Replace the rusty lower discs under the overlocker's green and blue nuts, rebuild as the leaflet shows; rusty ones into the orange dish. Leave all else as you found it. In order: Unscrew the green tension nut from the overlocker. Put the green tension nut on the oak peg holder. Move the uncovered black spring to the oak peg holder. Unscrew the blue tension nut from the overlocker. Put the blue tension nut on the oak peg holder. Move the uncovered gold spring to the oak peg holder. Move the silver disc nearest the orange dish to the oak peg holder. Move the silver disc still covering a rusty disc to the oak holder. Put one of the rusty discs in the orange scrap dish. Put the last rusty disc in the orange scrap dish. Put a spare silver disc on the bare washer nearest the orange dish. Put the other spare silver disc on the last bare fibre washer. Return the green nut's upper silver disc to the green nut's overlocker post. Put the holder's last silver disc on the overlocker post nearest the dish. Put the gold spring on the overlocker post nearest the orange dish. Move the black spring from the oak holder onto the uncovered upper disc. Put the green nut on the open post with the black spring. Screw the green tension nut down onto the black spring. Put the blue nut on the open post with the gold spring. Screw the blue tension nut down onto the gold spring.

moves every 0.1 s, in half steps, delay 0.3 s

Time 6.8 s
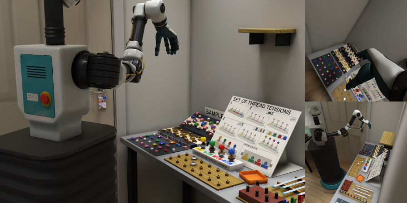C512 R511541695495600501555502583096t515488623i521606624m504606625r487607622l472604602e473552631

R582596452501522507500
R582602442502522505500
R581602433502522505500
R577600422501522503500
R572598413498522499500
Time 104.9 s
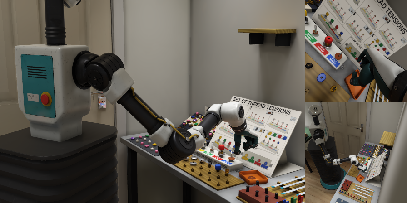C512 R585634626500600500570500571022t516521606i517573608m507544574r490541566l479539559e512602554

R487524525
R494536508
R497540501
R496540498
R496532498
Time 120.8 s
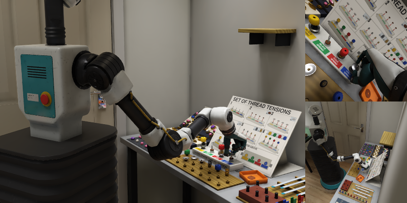C512 R579643638501600501570499571014t517526606i517565608m507544570r490541562l479540556e505606565

R497498501
hold
R496498500
hold
R496498498
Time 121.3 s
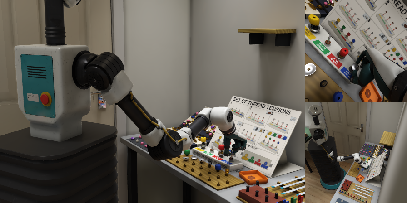C512 R579643638500600500570499571014t517526606i517565608m507544570r490541562l479540556e505606565

hold
hold
R498498499
R498500499
hold
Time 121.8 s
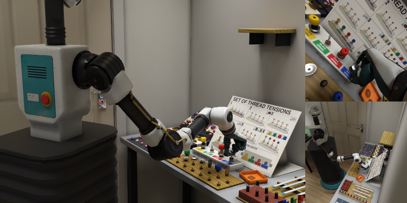C512 R579643638500600500570500571014t517526606i517565608m507544570r490541562l479540556e505606565

R498502499
hold
hold
R497500501
R499498502
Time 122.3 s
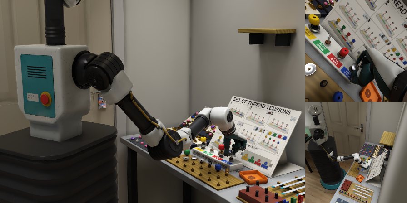C512 R579643638501600501570499571014t517526606i517565608m507544570r490541562l479540556e505606565

hold
R497498503
hold
R495498502
R496498500
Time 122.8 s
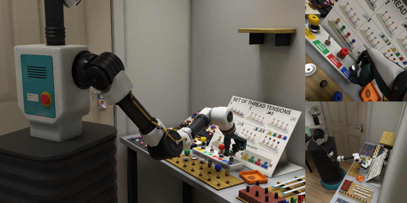C512 R579643638500600500570500571014t517526606i517565608m507544570r490541562l479540556e505606565

R494498499
R494498498
hold
R497498497
R499498497
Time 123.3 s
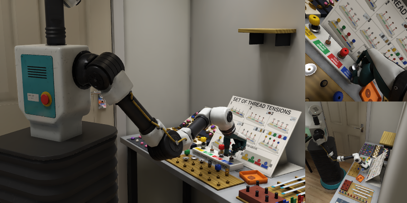C512 R579643638500600500570500571014t516526606i517566608m507544570r490541562l479540556e505606565

hold
R500494500
R502494501
hold
R497498501
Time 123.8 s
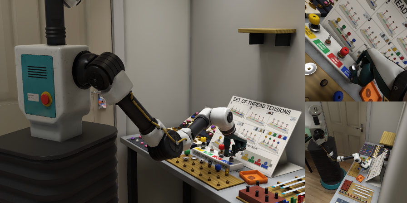C512 R579643638500600500570500571014t517526606i517566608m507544570r490541562l479540556e505606565

R496500500
hold
hold
hold
R496504500
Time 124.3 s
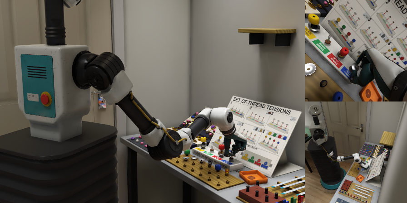C512 R580643638500600500570500571014t517526607i517565608m507544570r490541562l479540556e505606565

R496512500
R498514499
R498512499
hold
hold
hold
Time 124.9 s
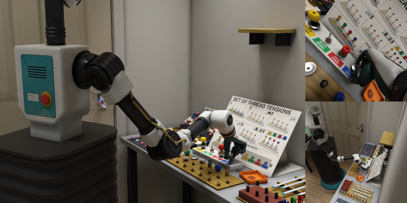C512 R580647638500600500570500571014t517526607i517565608m507544570r490541562l479540556e505606565

hold
R497494501i500499500
Rt500499500i500501500
R498490499t500496501i500503500
R496480498t499494501i499506500
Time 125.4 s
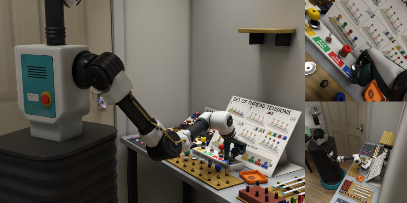C512 R579647638500600500570500571014t517526607i517565608m507544570r490541562l479540556e504607565

R496470498t499497500i499506500m500500502r500500502l500500501
R498454499t500499499m500500503l500500502
R496442500i500502499m500500503
R484446506500492500500r500500502
R471460516500482500500m500500501l500500501
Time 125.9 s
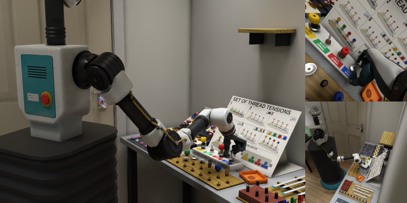C512 R579641638500600500570500571022t516521607i517572608m507544572r490541564l478540557e506606565

R451472527500478500500r500499501
R431480538500480500500l500499501
R417492545500480500500m500500501
R414502548500478500500l501499501
R415512546500478500500
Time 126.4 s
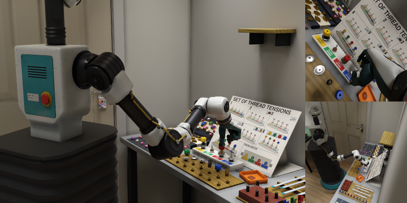C512 R570632643500600500560499580022t517521606i517573607m507544574r490540566l478540559e504607567

R417524545499480502500
R426538540500480500500
R435550535500480500500
R455556524500480500500
R475556513500480500500
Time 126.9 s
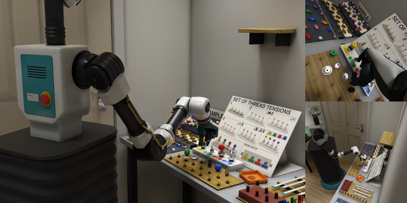C512 R548638656500600500543500590022t517521606i517573607m507544574r490540566l479539560e489612576

R489548504500488500500
R496538500
R496524498
R496512498
R497504501
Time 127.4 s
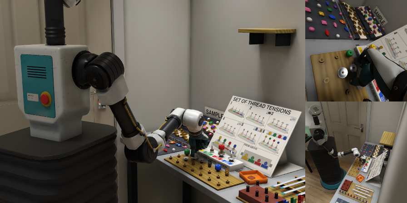C512 R542652659500600500531500595022t517521606i517573607m507544574r490540566l479539560e484614577

hold
hold
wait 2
R498494499
hold
R500494500
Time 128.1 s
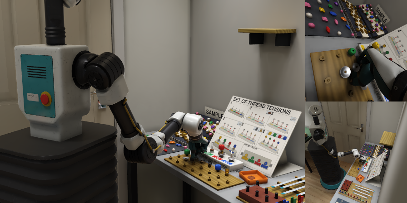C512 R542654660500600500531500595022t517521606i517573607m507544574r490540566l479539560e484614577

hold
hold
hold
Rt500505500i500495500
R496496498
Ri500495500
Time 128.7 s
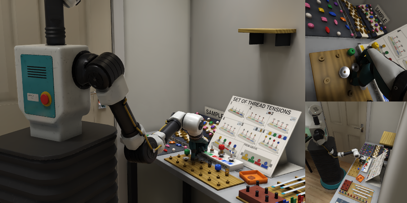C512 R542654660500600500531500595022t517521606i517573607m507544574r490540566l479539560e484614577

Ri500495500
Rt500501500
Rt500499500i500499500
Ri500499499m500500498r500500499l500501499
Rt500500499m500500497r500500498l500500498
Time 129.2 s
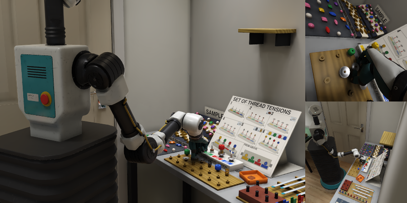C512 R542654659500600500531500595014t517526607i517566608m507544574r490540566l479539560e484614577

Rt500502499i500498499m500500497r500500497l500500498
Rm500500498l500500498
Rm500500498r500501498
Rt500501500l500501499
hold
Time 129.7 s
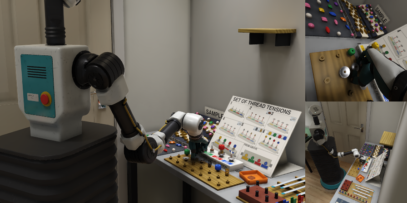C512 R542654659500600500531500595014t517525606i517566608m507544571r490540563l479539558e484614577

R498494499
R498488499
R498474499
R498462499
R502450501500504500500
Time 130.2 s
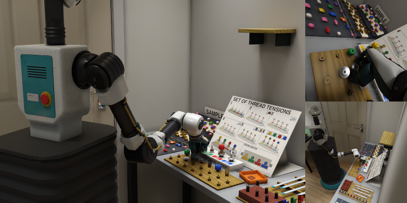C512 R542653659500600500531500595014t517526607i517566608m507544570r490541562l479540556e484614577

R509438504500514500500
R525434508500522500500
R546440515500526500500
R560456517500526500500
R564476519500524500500
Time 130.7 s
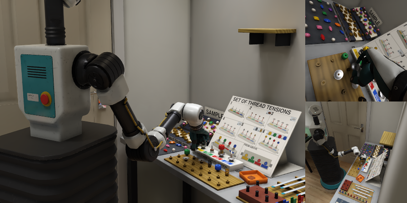C512 R545640660500600500539500592014t517526607i517566608m507544570r490541562l479540556e487612580

R557490518500524500500
R544502515499526497500
R527508509501526498500
R511508505501524498500
R502506501501518498500
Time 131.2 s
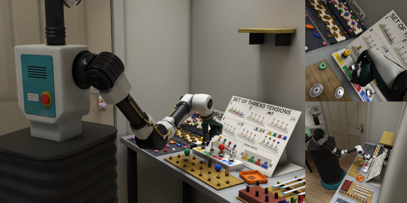C512 R561635665500600500560500580014t517526607i517566608m507544570r490541562l479540556e494604588

hold
hold
hold
R499502497
R499506497500502500500
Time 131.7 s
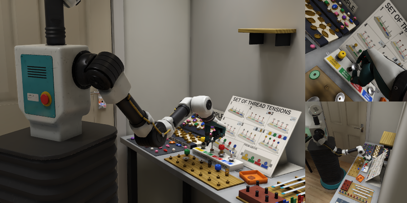C512 R563637666500600500570499571014t517526607i517566608m507544570r490541562l479540556e493603590

R499506497
R498504499
R498502499
R498500499
hold
hold
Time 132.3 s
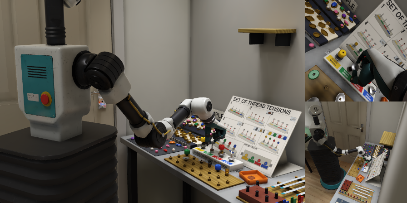C512 R563639666500600500571500571014t517526607i517566608m507544570r490541562l479540556e493604590

hold
R496500498
R496506498
R496510498
R497508501
R497506501
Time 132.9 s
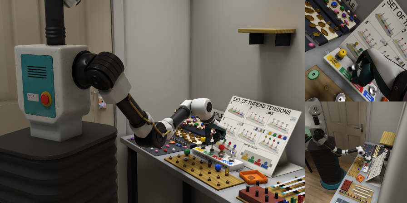C512 R563640666500600500571500571014t517526607i517566608m507544570r490541562l479540556e493604590

R498502499
R498502499
R498502499
hold
hold
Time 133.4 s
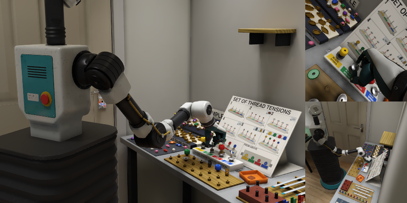C512 R563643666500600500571500571014t517526607i517566608m507544570r490541562l479540556e492604590

hold
R496504498
R496512498
R496516498
R497510501
R497504501
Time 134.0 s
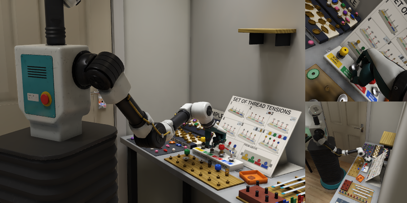C512 R563644666500600500570500571014t517526607i517566608m507544570r490541562l479540556e492604589

hold
hold
Ri500498500
R498494499i500499500
Rt500499500i500501500
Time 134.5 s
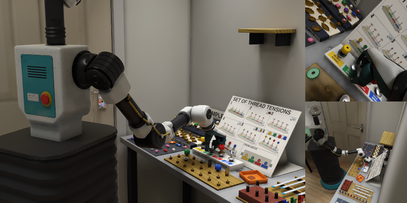C512 R563647666500600500571500571014t517526607i517566608m507544570r490541562l479540556e492604590

R498490499t500496500i500503499
R496480498t499494500i499505499
R496468498t499497500i499505500m500500502r500500502l500500501
R498454499t500499500m500500503l500500502
R496444498500498500500m500500503
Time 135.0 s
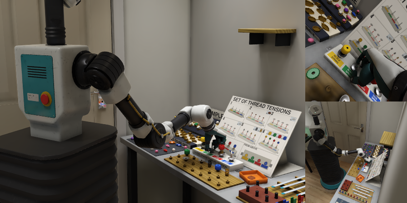C512 R563646666500600500571500571017t517523607i517568607m507544570r490541562l479540556e492604590

R483452493500496500500m500500502r500500502
R469468487498492499500l500499501
R448484480498490499500m500500501
R430490474500490500500r500499501
R418502469500492500500
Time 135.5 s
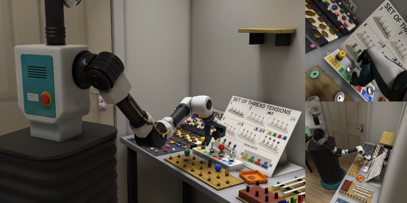C512 R561635665500600500569499572022t517521607i517572608m507544573r491541565l478540558e492605589

R414514467500492500500
R416530468499490502500
R429540472499490502500
R450550480499490502500
R470554489500492500500
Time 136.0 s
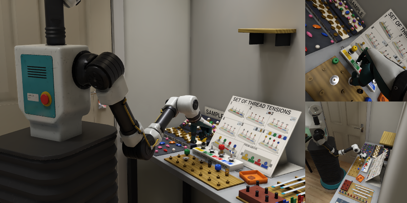C512 R542636657501600500562499578022t517521607i517572608m507544574r491540566l478539559e477615579

R486548496500494500500
R496536498
R500524500
R497514501
hold
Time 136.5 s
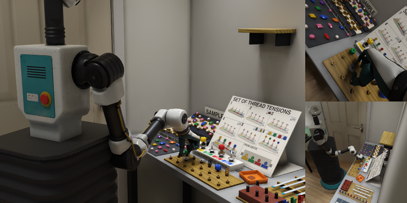C512 R532650654500600500557500582022t517521607i517572608m507544574r491540566l478539559e470619573

hold
hold
R498498499t501506499i501495500
hold
Ri500495500
Rt500502500i500496500
